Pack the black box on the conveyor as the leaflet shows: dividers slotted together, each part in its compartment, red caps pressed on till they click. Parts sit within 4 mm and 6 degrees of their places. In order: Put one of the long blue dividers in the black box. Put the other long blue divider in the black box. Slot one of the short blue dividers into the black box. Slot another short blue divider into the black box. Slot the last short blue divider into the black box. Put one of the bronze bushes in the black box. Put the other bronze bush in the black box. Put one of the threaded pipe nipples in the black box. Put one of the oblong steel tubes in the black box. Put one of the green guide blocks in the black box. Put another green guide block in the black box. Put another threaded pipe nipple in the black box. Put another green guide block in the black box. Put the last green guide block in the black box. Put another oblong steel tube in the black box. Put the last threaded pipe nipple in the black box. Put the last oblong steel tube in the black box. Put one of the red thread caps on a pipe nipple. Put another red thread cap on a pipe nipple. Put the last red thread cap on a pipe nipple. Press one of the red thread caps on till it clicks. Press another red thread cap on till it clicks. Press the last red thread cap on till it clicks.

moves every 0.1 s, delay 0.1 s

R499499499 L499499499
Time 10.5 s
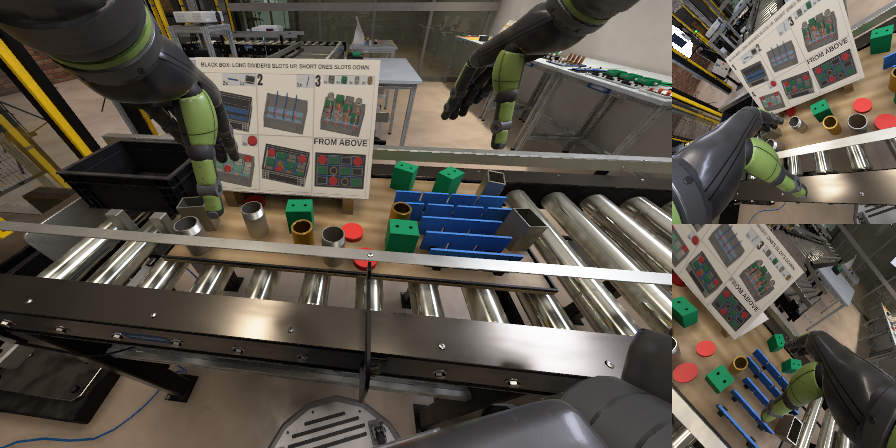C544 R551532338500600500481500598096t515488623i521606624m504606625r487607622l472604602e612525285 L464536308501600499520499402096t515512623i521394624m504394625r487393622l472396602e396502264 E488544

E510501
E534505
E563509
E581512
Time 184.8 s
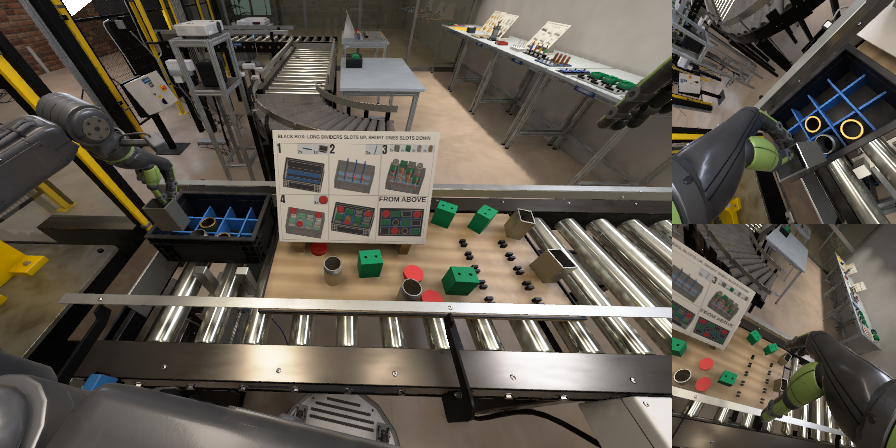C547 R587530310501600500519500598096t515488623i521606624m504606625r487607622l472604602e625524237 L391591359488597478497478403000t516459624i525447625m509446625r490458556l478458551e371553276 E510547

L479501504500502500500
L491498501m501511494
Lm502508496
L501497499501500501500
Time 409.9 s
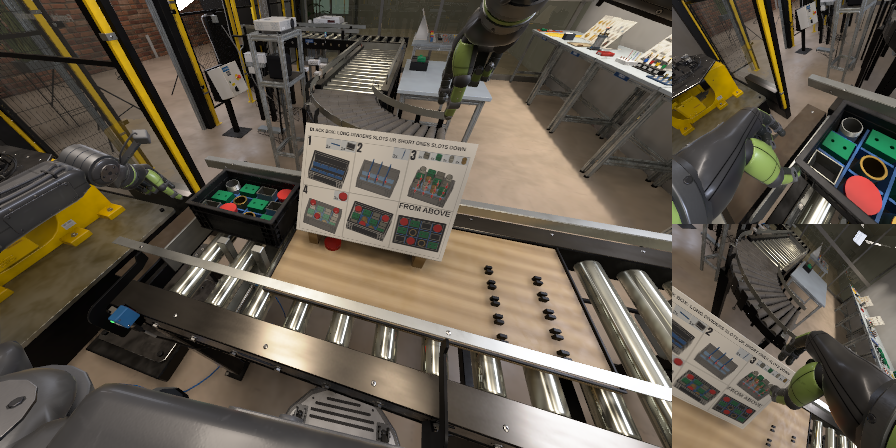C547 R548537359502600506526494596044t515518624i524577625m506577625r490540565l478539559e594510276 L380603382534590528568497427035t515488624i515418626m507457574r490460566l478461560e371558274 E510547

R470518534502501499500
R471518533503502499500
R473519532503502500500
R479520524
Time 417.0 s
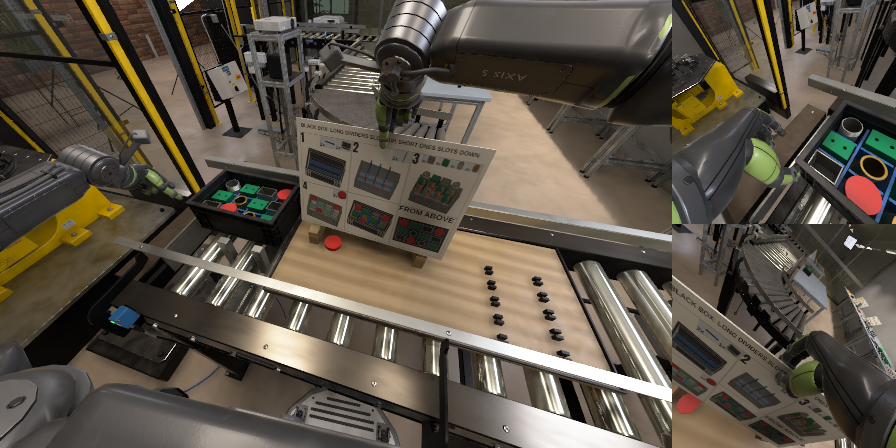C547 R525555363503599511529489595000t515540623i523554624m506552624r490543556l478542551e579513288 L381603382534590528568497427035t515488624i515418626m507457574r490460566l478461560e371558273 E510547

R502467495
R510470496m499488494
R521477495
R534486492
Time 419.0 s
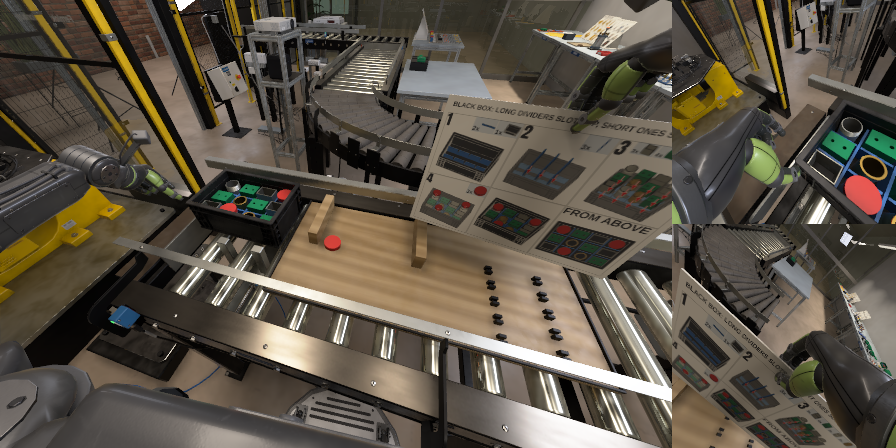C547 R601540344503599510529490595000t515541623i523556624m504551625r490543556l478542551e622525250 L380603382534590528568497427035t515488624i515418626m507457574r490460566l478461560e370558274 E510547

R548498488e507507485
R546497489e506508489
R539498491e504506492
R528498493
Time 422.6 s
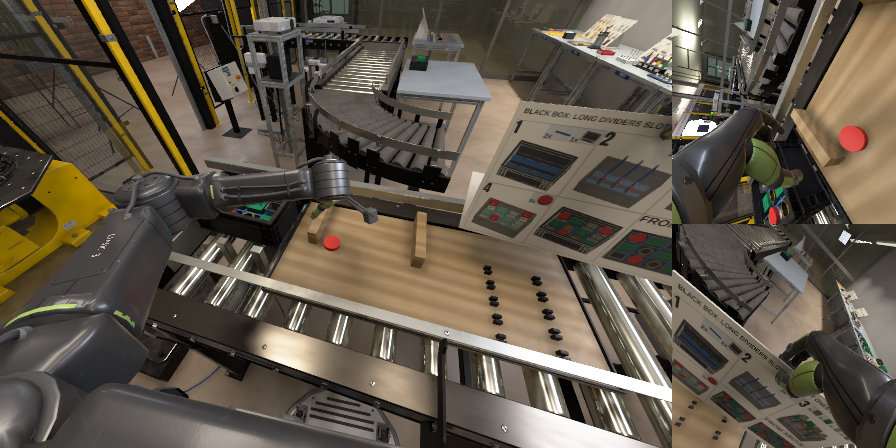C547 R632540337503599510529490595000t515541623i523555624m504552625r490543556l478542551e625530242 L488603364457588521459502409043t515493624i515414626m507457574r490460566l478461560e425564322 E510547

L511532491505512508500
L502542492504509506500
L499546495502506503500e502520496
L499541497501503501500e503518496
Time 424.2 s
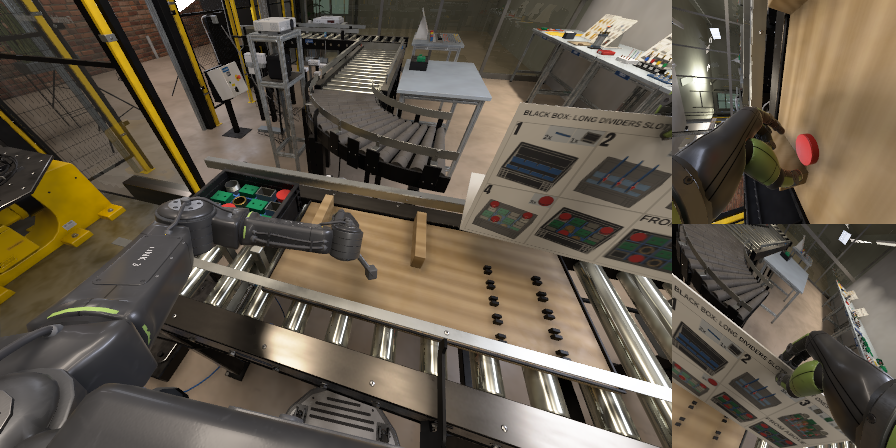C547 R632540337503599510529490595000t514541623i523555624m504552625r490543556l478542551e625530242 L497630360451578538440501420043t515493624i515414626m507457574r490460566l478461560e430576320 E510547

L499504498
L500510498499501500500
L500515497
L500517497
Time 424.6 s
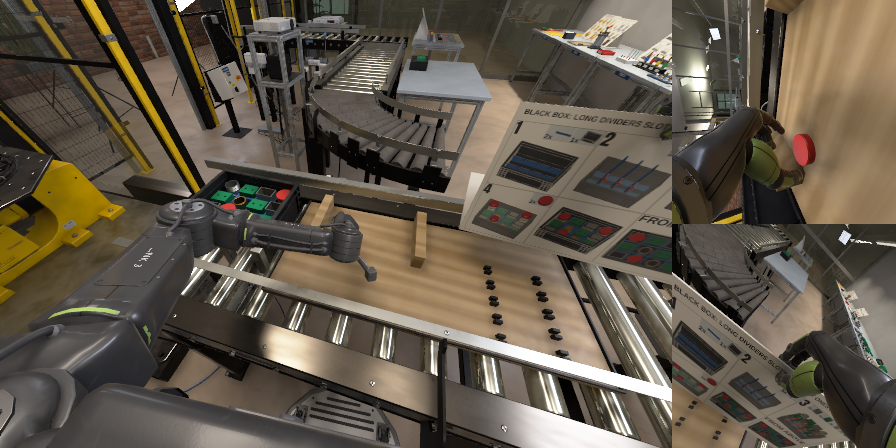C547 R632540337503599510529490595000t514541623i523555624m504552625r490543556l478542551e625530242 L497633359451579538439500421043t515493624i515414626m507457574r490460566l478461560e430577320 E510547

L500513498500500500500
L499507499
L499502499
hold
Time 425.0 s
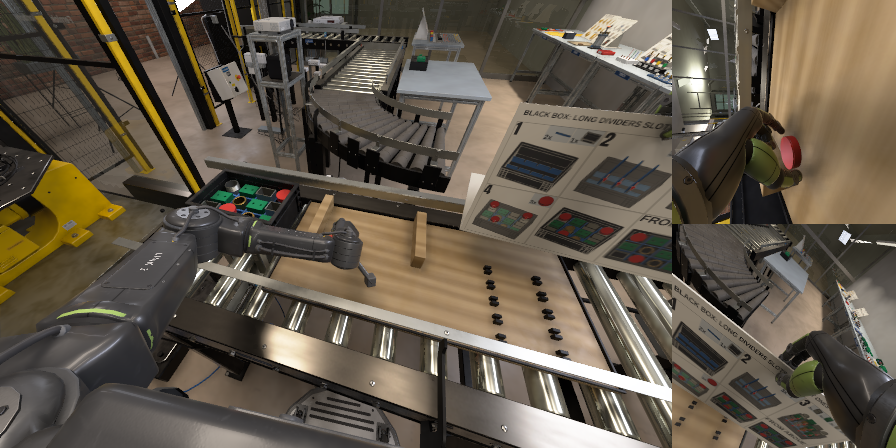C547 R632540337503599510529490595000t514541623i523555624m504552625r490543556l478542551e625530242 L497638359451578537439500421043t515493624i515414626m507457574r490460566l478461560e431580319 E510547

hold
Ri498490495 Lt500494500i500504500
hold
Li500504500
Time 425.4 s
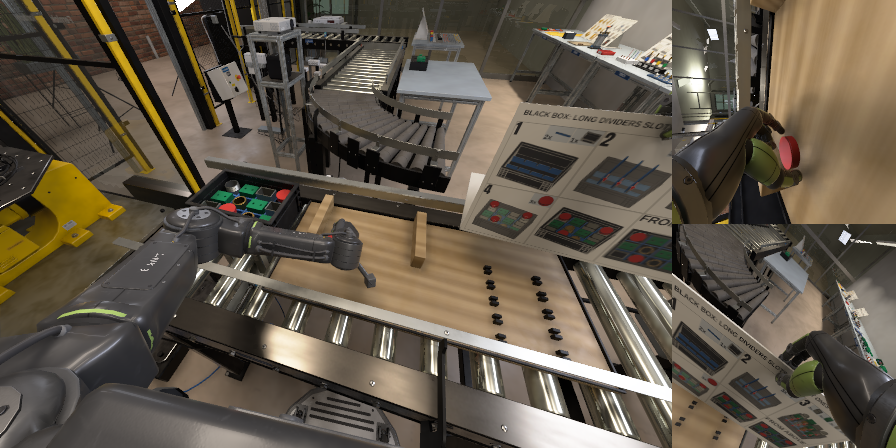C547 R632540337503599510529490595000t514541623i523555624m504552625r490543556l478542551e625530242 L497639359451579538439500421042t515493624i515414626m507457574r490460566l478461560e431580319 E510547

Lt500496500i500505500
Lt500497500
Lt500497500i500505500
Lt500497500i500505500
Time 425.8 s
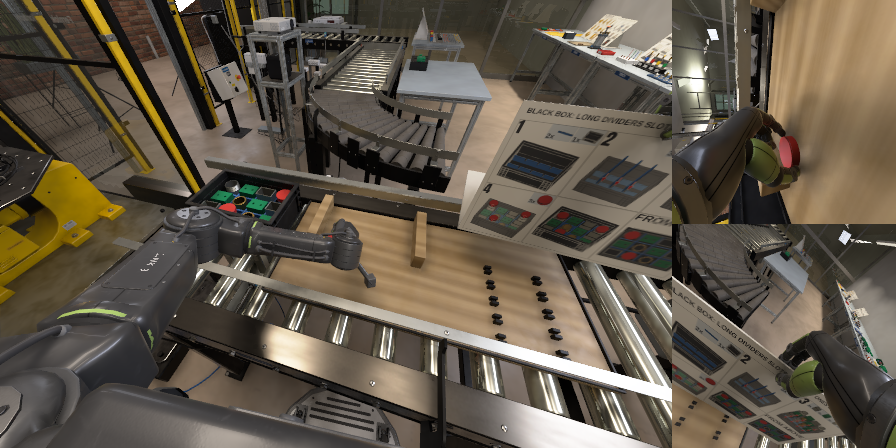C547 R632540337503599510529490595000t514541623i523554623m504552625r490543556l478542551e625530242 L497639359451579538439500421034t515487624i515419626m507457574r490460566l478461560e431580319 E510547

Lt500496500i500505500
Lt500498500i500502500
Lt500493499i500506499m500500498r500500498l501499498
Lt501489498i501510498m500500497r500500497
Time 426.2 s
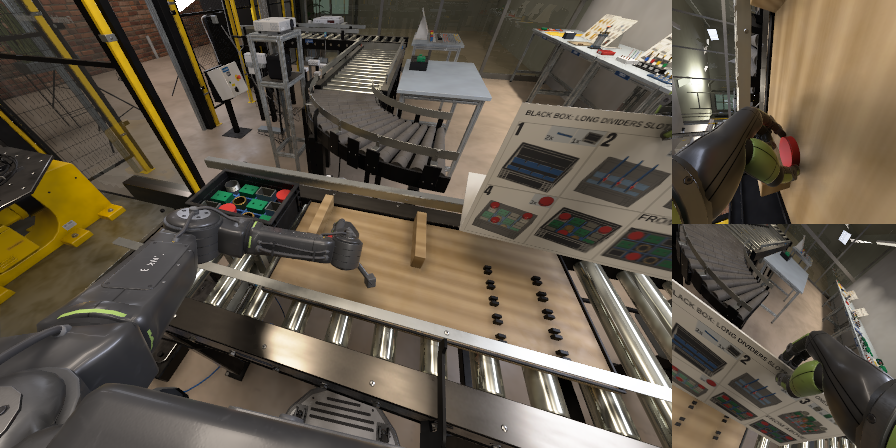C547 R632540337503599510529490595000t514541623i523554623m504552625r490543556l478542551e625530242 L497639359451579538439500421031t515486625i515423626m507457574r490460566l478461560e431580319 E510547

Li501511498m500500497l501500497
Lt500487498i501512498m500500497r500500497l501500497
Lm500500497r500500497
Lm500500497l500500498
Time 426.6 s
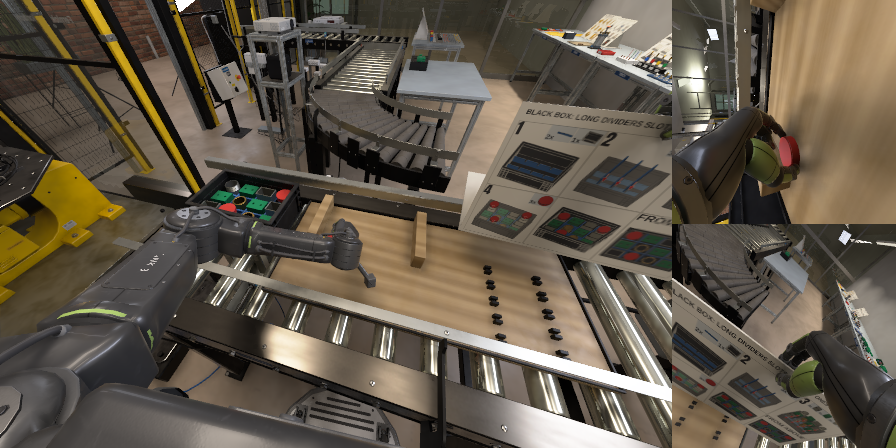C547 R632540337503599510529490595000t514541623i523554623m504552625r490543556l478542551e625530242 L497639359451579538439500421029t515484624i515424625m507457571r491460563l479461557e431580319 E510547

Lt501488499m500500497r499500497l500500498
hold
Lm500500497r500500497l500499498
L499498499
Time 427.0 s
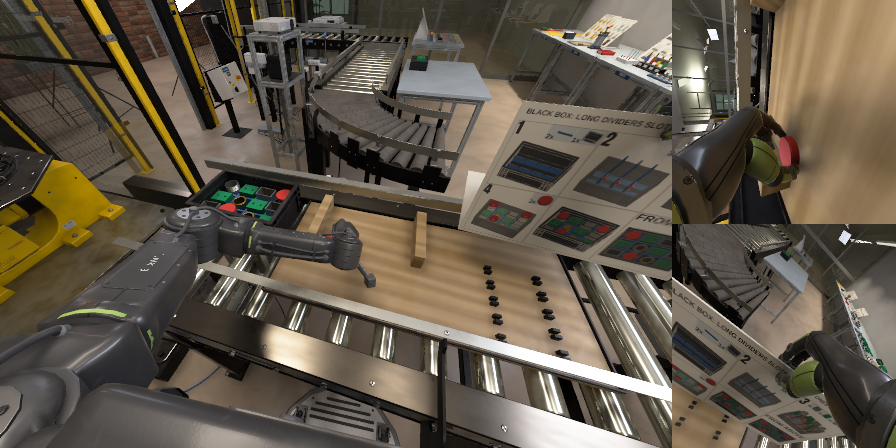C547 R632540337503599510529490595000t514541623i523554623m504552625r490543556l478542551e625530242 L497639359451579538439500421029t515484624i515424625m507457567r490460560l479461555e431580319 E510547

L499494499m500500497r500499498l500499498
L499485499
L499474500
L498462500m500498499r500499499l500499499e498479506
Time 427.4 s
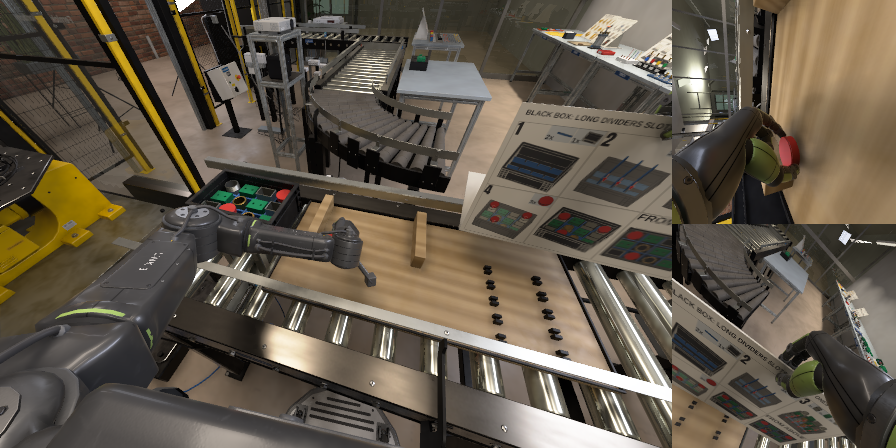C547 R632540337503599510529490595000t514541623i523554623m504552625r490543556l478542551e625530242 L497636359451579538439500421029t515484624i515424625m507457564r490459557l479459552e431579319 E510547

L497454500e496474507
L491454504500501500500
L482462508499503500500r499498499
L470471515500505500500
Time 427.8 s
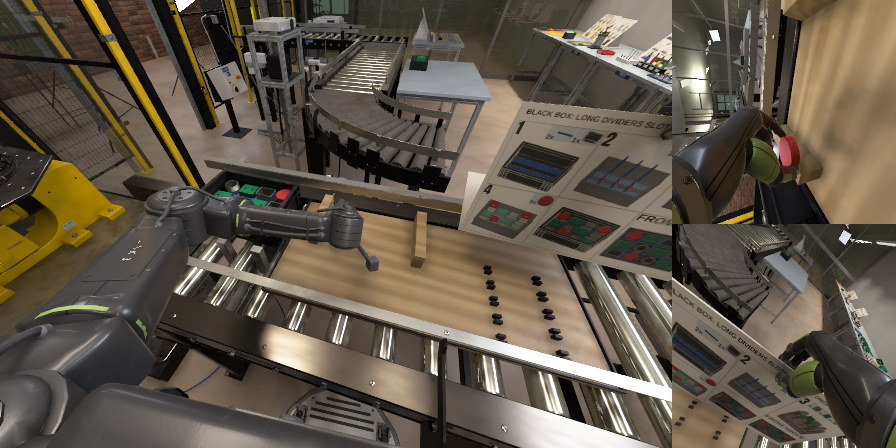C547 R632540337503599510529490595000t514541623i523554623m504552625r490543556l478542551e625530242 L496619360451579538438500421030t515484624i515424625m507455563r490458556l478458551e428570321 E510547

L460479520500506500500
L455483523500507500500
L454484524500508500500e458484482
Ri498490496m501486492 L455485524500508500500
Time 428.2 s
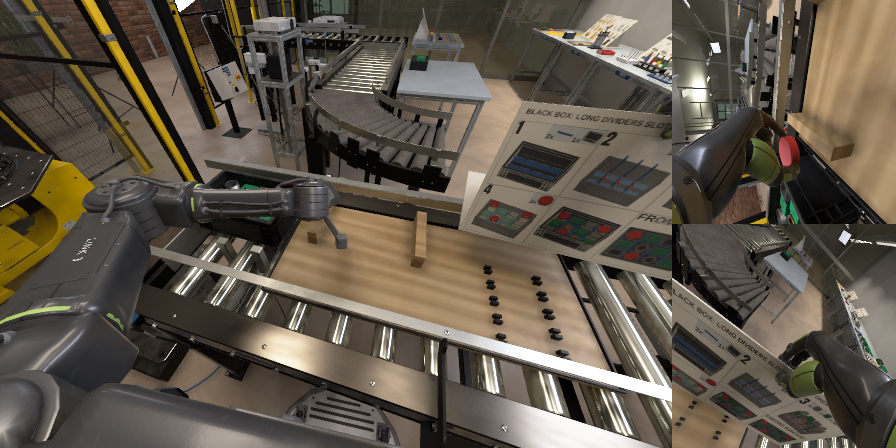C547 R631540337503599510529490595000t514541623i523554623m504552625r490543556l478542551e625530242 L481609368455579542431500427030t515484624i515424625m507455563r490457556l478458551e411563317 E510547

L455485524500507500500
L455485523500507500500
L453485524501508500500
L453489524501508499500
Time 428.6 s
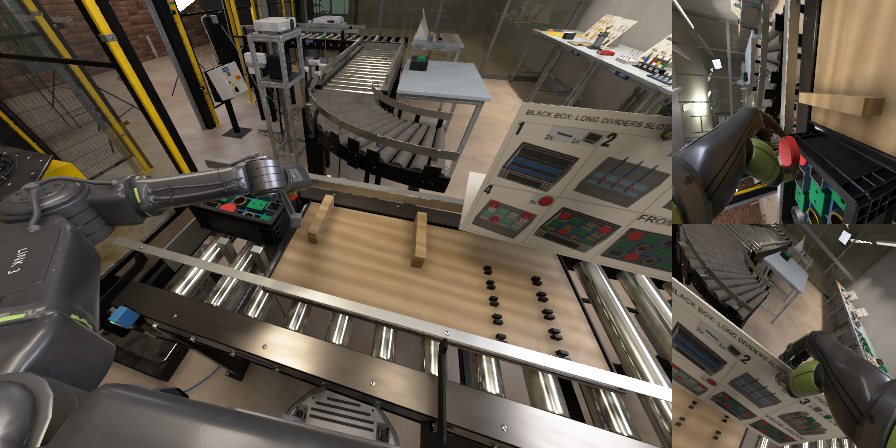C547 R632540337503599510529490595000t514541623i523554624m504552625r490543556l478542551e625530242 L463603379460578547424499435030t515484624i515424625m507455563r490457556l478458551e396558308 E510547

L453495524500507499500
L453501525500507500500
L454505525501508500500
L454507524501508500500e493496493
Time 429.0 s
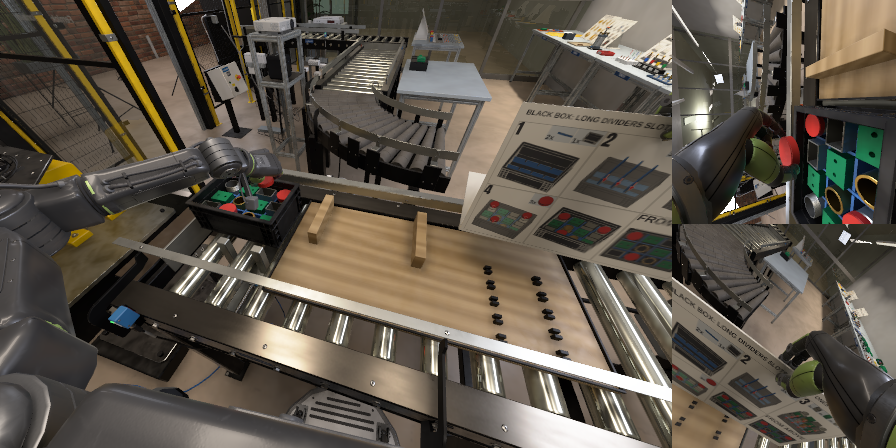C547 R632540337503599510529490595000t514541623i523554624m504552625r490543556l478542551e625530242 L444601391466578552417500444030t515484624i515424625m507455563r490457556l478458551e387556300 E510547

L453507524500508500500e497497497
L452507525501508501500
L453508524501508501500
L456507523500507500500
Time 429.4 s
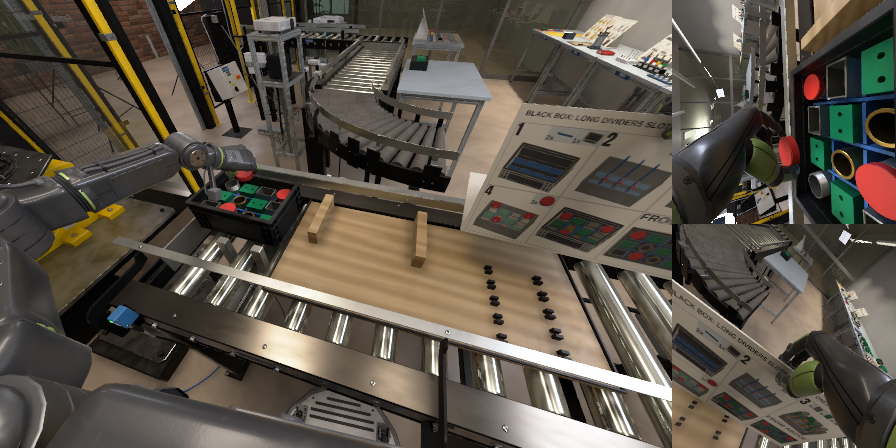C547 R632539337503599510529490595000t514541623i523554624m504552625r490543556l478542551e625530242 L425603402472578556411501455030t515484624i515424625m507455563r490457556l478458551e385556298 E510547

L460506521500507500500
L470505516501506500500
L480503510501504501500
L491500504
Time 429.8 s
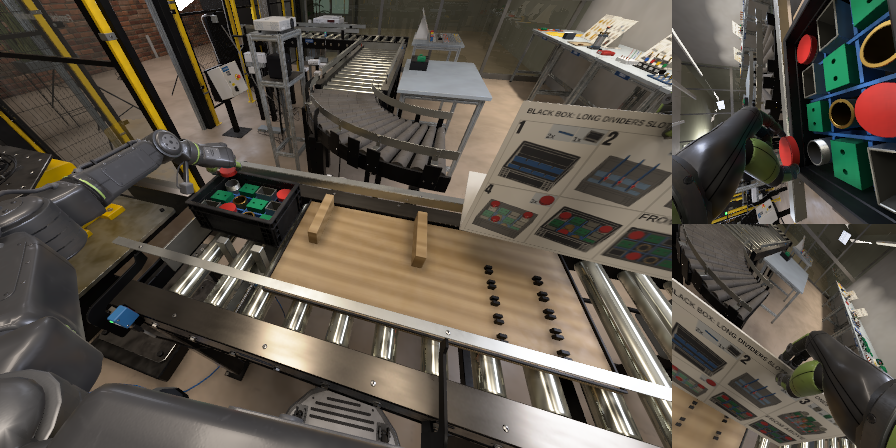C547 R632539337503599510529490595000t514541623i523554624m504552625r490543556l478542551e625529242 L409607412479578559407502464030t515484624i515424625m507455563r490457556l478458551e390561303 E510547

hold
L500498498
L499499498
hold
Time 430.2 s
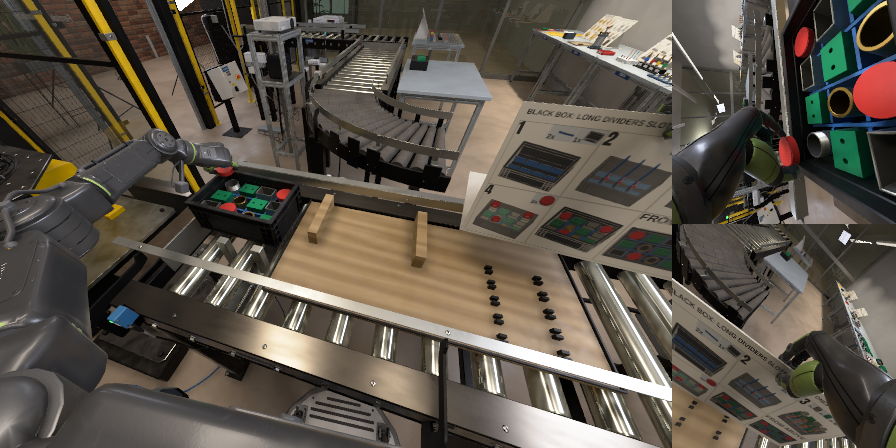C547 R632539337503599510529490595000t514541623i523554624m504552625r490543556l478542551e625530242 L407607413479578559406501465030t515484624i515424625m507455563r490457556l478458551e391562304 E510547

L500500497
L502501496
L502505495
L502509495
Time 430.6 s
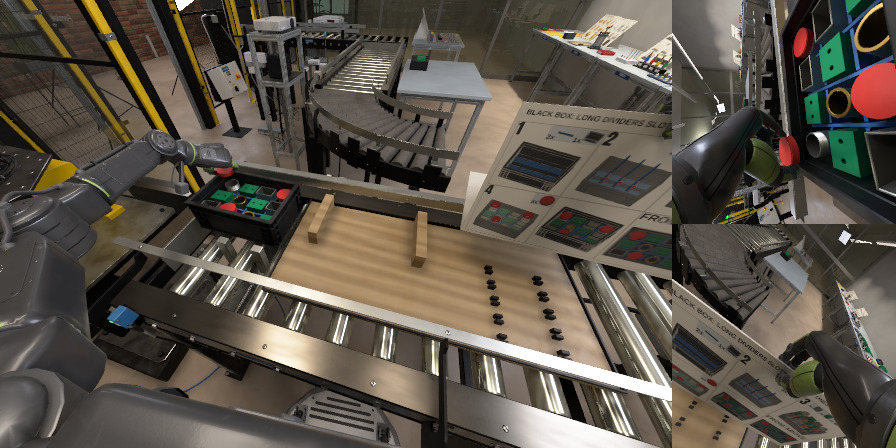C547 R632539337503599510529490595000t514541623i523554624m504552625r490543556l478542551e625530242 L407607413479577559406501465030t515484624i515424625m507455563r490457556l478458551e391562303 E510547

L501513496
L500515498
L500515500
L500512500
